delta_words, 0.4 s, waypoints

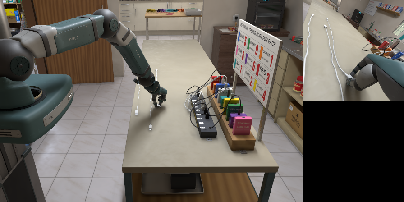R 27 625 1190, -11 98 16, 77 -2 64, 1, tips 17 35 124, 16 59 125, 6 44 68. Base. Camera 639, -1 45 89, 100 1 0

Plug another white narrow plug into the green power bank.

R right 4 down 2 away 1 tipnear 10 ccw 19 tipright 11 close 1t498503499i500496499m500500500 B500500500
